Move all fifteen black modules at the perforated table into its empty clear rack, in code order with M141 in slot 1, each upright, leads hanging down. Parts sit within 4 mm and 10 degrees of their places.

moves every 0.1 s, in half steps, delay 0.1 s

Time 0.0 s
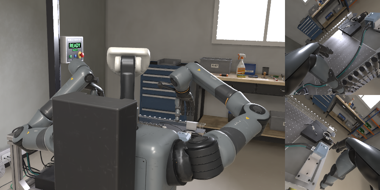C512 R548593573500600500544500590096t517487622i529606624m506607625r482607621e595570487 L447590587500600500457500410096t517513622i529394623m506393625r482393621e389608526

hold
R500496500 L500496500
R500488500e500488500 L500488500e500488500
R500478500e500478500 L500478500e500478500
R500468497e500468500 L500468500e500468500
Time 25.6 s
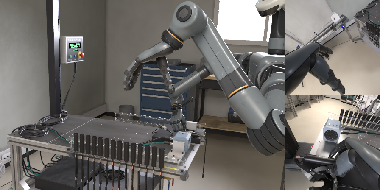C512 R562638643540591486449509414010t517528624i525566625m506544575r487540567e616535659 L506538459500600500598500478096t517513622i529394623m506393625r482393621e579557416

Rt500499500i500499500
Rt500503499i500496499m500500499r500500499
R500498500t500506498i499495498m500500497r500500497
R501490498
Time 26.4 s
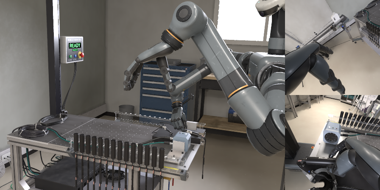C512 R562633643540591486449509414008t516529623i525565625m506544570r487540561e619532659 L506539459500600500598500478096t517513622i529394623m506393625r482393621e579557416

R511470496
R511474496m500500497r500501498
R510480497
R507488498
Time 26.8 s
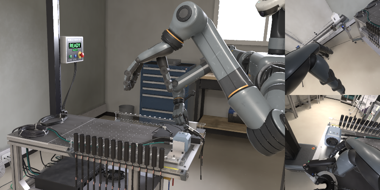C512 R564627642540591486449509414008t516529623i525564625m506544566r487541559e623528659 L506538459500600500598500478096t517513622i529394623m506393625r482393621e579557416

hold
hold
hold
hold
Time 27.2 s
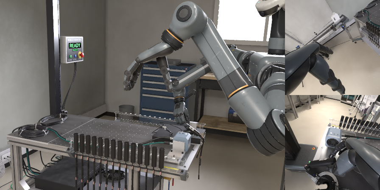C512 R565627642540591486449509414008t516529623i525564625m506544566r487541559e624528659 L506539459500600500598500478096t517513622i529394623m506393625r482393621e579557416

R500500500
hold
hold
hold
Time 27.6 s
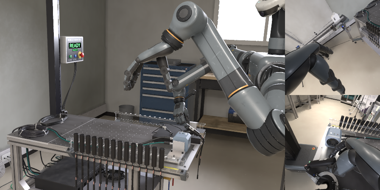C512 R565627642540591486449509414008t516529623i525564625m506544566r487541559e623528659 L506538459500600500598500478096t517513622i529394623m506393625r482393621e579557416

hold
hold
hold
hold
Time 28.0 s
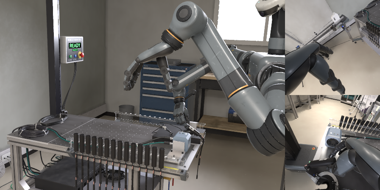C512 R565627642540591486449509414008t516529623i525564625m506544566r487541559e623528659 L506539459500600500598500478096t517513622i529394623m506393625r482393621e579557416

hold
hold
hold
Rt502506498m500500499r500501499
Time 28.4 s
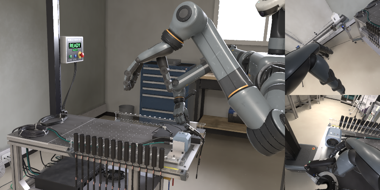C512 R565627642540591486449509414008t516529623i525564625m506544566r487541559e623528659 L506539459500600500598500478096t517513622i529394623m506393625r482393621e579557416

Rt502507498i499493498
Rt503511497i499489496
Rt503515496i499485495
R506496502501504498500m500501499
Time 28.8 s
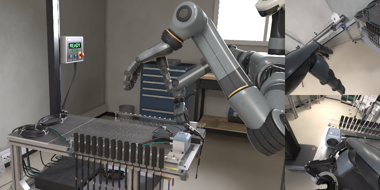C512 R565627642540591486449509414008t517530623i525564624m506544565r487542558e623528659 L506539459500600500598500478096t517513622i529394623m506393625r482393621e579557416

R515494504504508498500t503515496r500501499
R528488509508514499500
R543482510512522497500m500500499
R555478514515528497500
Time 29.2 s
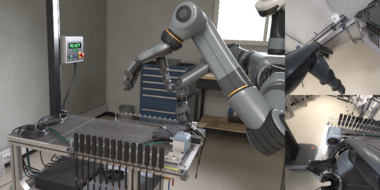C512 R570624644540591487440515421008t516530623i525564625m506545564r486543557e631523659 L506539459500600500598500478096t517513622i529394623m506393625r482393621e579557416

R559476515516532495500
R561476516516532495500
R558478517518532493500
R551484519518534493500
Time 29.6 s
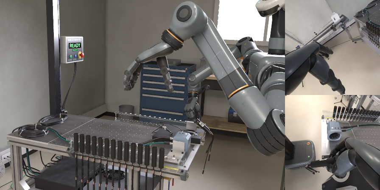C512 R585619648540591489422527443008t516530623i525564625m506545563r486543557e647514655 L506538459500600500598500478096t517513622i529394623m506393625r482393621e579557416

R541490522518534493500
R533494523518532493500
R526498522518532493500
R523502525519532495500
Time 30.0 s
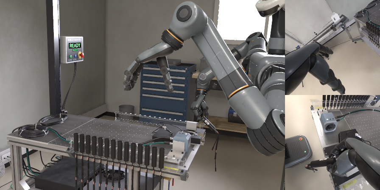C512 R591618652542590490413536465008t516530623i525564625m506545563r486543557e656508651 L506538459500600500598500478096t517513622i529394623m506393625r482393621e579557416

R523504525519532495500e528486483
R523502523518534496500
R522502524518534496500
R523502525519532495500
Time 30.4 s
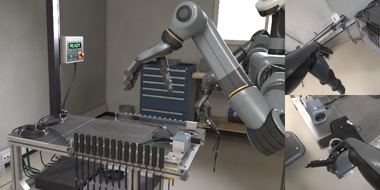C512 R596619658542590491409542493008t516530623i525564625m506545563r486543557e661505647 L507538459500600500598500478096t517513622i529394623m506393625r482393621e579557416

R523502525519532495500
R523502525519534495500
R523502525519534495500
R523502525519534495500
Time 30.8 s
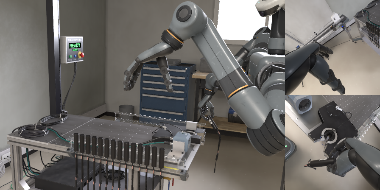C512 R601619663544590493413544521008t517530623i525564625m506545563r486543557e662502645 L506539459500600500598500478096t517513622i529394623m506393625r482393621e579557416

R523502525519534495500
R523502525519534495500
R522502524518532496500
R519502525518532496500
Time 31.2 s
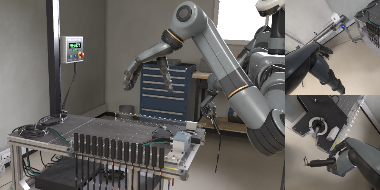C512 R607620669546589493425542551008t517530623i525564625m506545563r486543557e663500644 L506539459500600500598500478096t517513622i529394623m506393625r482393621e579557416

R516502525519532495500
R511504529519534495500
R507504530518534493500
R503504530518532493500
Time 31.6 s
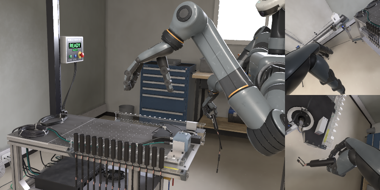C512 R609621675548588493441538571008t517530623i525564625m506545563r486543557e661502646 L506538459500600500598500478096t517513622i529394623m506393625r482393621e579557416

R498506529519532495500
R499506532519532495500
R497506530519532495500
R497506530519534495500
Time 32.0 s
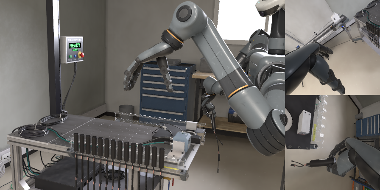C512 R609623682549587493465527590008t517530623i525564625m506545563r486543557e657507650 L506538459500600500598500478096t517513622i529394623m506393625r482393621e579557416

R497504530519532495500
R499504532519532495500
R499506532516532495500
R497506530516532495500
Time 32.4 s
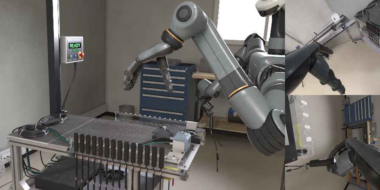C512 R608624688550586492487517598008t517530623i525564625m506545563r486543557e651513654 L506538459500600500598500478096t517513622i529394623m506393625r482393621e579557416

R497506530519532495500
R495506529519532495500
R489504527518532493500
R479502521518530493500
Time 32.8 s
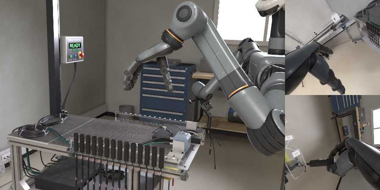C512 R607625695552585490515503599008t517530623i525564625m506545563r486543557e644519658 L506538459500600500598500478096t517513622i529394623m506393625r482393621e579557416

R463502515516530495500
R451500508516528495500e444536510
R443500502516526495500e437536507
R442500501515524497500
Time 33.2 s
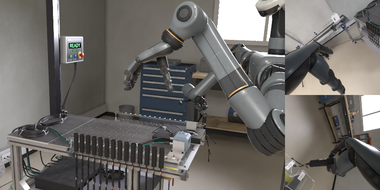C512 R598625697552585489533492594008t517530623i525564625m506545563r486543557e633527660 L506538459500600500598500478096t517513622i529394623m506393625r482393621e579557416

R444500500514524495500
R453498502511520496500
R469500501510514497500
R484500501506508499500
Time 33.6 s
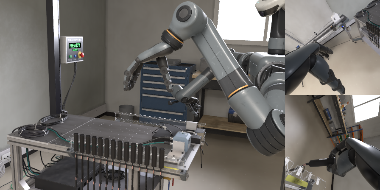C512 R588625697553584488547483587008t517530623i525564625m506545563r486543557e622534660 L506539459500600500598500478096t517513622i529394623m506393625r482393621e579557416

hold
R500498500
hold
hold
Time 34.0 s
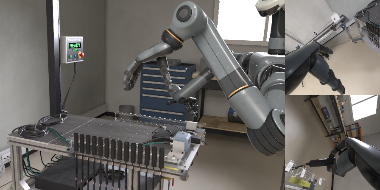C512 R587625697552584488548483586008t517530623i525564625m506545563r486543557e621535659 L506538459500600500598500478096t517513622i529394623m506393625r482393621e579557416

Rt505515496i499485495
hold
hold
hold
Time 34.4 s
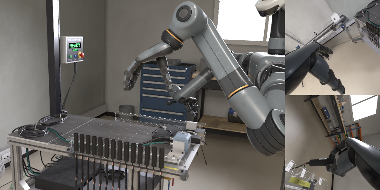C512 R587625697552584488548483586008t518530623i525564625m506545563r486543557e621535659 L506538459500600500598500478096t517513622i529394623m506393625r482393621e579557416

hold
hold
Rt502515496
hold
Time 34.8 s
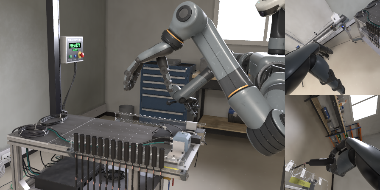C512 R587625697552584488548483586008t518530623i525564625m506545563r486543557e621535659 L506538459500600500598500478096t517513622i529394623m506393625r482393621e579557416

hold
hold
hold
hold
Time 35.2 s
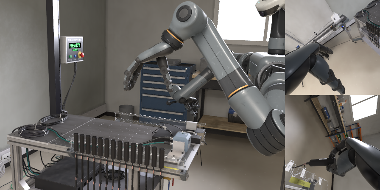C512 R587625697552584488548483586008t517530623i525564625m506545563r486543557e621535659 L506538459500600500598500478096t517513622i529394623m506393625r482393621e579557416

hold
hold
hold
hold
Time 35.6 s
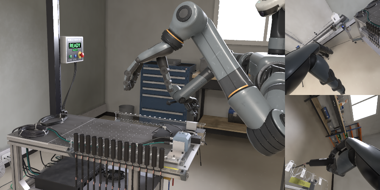C512 R587625697552584488548483586008t517530623i525564625m506545563r486543557e621535659 L506538459500600500598500478096t517513622i529394623m506393625r482393621e579557416

hold
hold
hold
hold
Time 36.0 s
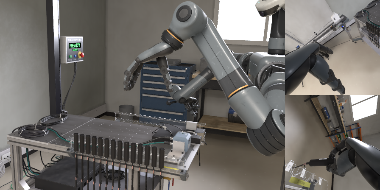C512 R587625697552584488548483586008t517530623i525564625m506545563r486543557e621535659 L506539459500600500598500478096t517513622i529394623m506393625r482393621e579557416

hold
hold
hold
hold
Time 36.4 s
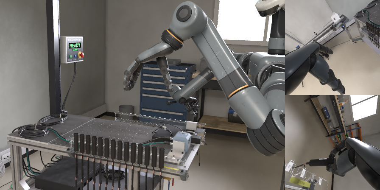C512 R587625697552584488548483586008t517530623i525564625m506545563r486543557e621535659 L506538459500600500598500478096t517513622i529394623m506393625r482393621e579557416

hold
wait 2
R496504492497498498500
R489508484492498497500
R484510475492498497500
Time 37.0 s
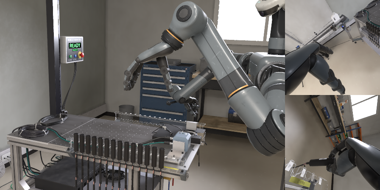C512 R586626695554583486547484587008t517530623i525564625m506545563r486543557e620536659 L507538459500600500598500478096t517513622i529394623m506393625r482393621e579557416

R483508469495498496500
R487504467497498498500
R489502469
R493504480
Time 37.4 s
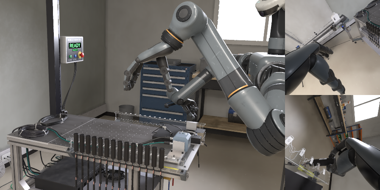C512 R583628689555582484546486588008t517530623i525564625m506545563r486543557e618537659 L506539459500600500598500478096t517513622i529394623m506393625r482393621e579557416

R496506489
R498504496
hold
hold
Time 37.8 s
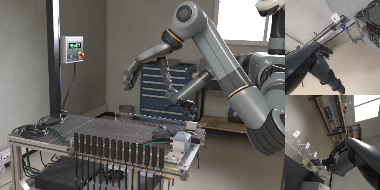C512 R582629687555582484546486588008t517530623i525564625m506545563r486543557e617538659 L506539459500600500598500478096t517513622i529394623m506393625r482393621e579557416

hold
hold
hold
R500500500
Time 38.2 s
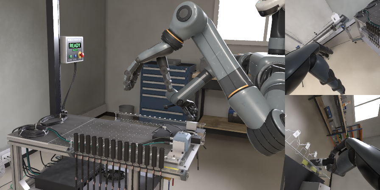C512 R582629687555582484546486588008t517530623i525564625m506545563r486543557e617538659 L506538459500600500598500478096t517513622i529394623m506393625r482393621e579557416

hold
Rt502515496
hold
hold
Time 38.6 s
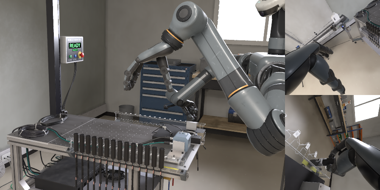C512 R582629687555582484546486588008t517530623i525564625m506545563r486543557e617538659 L506538459500600500598500478096t517513622i529394623m506393625r482393621e579557416

hold
hold
hold
hold
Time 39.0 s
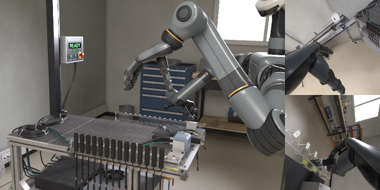C512 R582629687555582484546486588008t517530623i525564625m506545563r486543557e617538659 L506538459500600500598500478096t517513622i529394623m506393625r482393621e579557416

hold
Rt503513496i499487496
R500500500501502498500t501506498i499494498
Rt500499500i500501500
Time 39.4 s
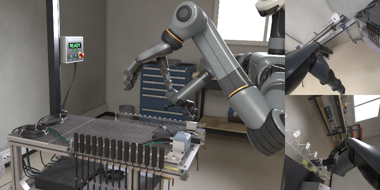C512 R582629687555582484546486588008t517530623i525564625m506545563r486543557e617538659 L506538459500600500598500478096t517513622i529394623m506393625r482393621e579557416

R500498500500500500500t500499500
R500488500t500499500i500501500
R500474500t500498500i500502500
R501460498t500496500i500504500
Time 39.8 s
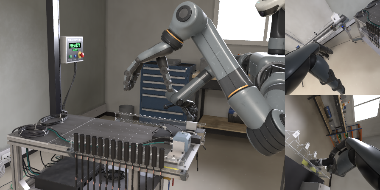C512 R582627687555582484546486587011t516528624i525566625m506545563r486543557e618537659 L506539459500600500598500478096t517513622i529394623m506393625r482393621e579557416

R501452498t500490500i501509500m500499505r500498504
R500458500m500500506r500499505
R500468500m500500506r500499505
R500484500m500500506r500499505
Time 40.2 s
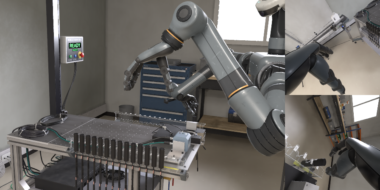C512 R583617687555582484546486587024t516518624i526575625m506544569r487542562e621532659 L506539459500600500598500478096t517513622i529394623m506393625r482393621e579557416

R500496500m500499505r500499504
R500500500r500499503
Rm500500502
Rr500500501
